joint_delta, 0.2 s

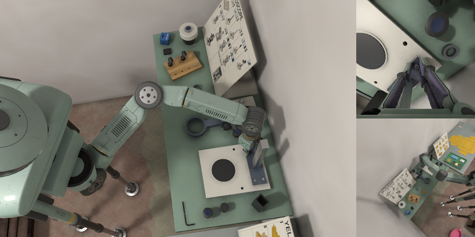R joints -63 111 109 75 59 76 -154, 777 261 53, 3 -9 -100, 51 86 -6, 18. Torso joints 599. Base. Camera 708 -187 1295, -18 39 -90, 97 21 -10

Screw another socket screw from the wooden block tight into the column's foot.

R500501502501499498486500 B500500500
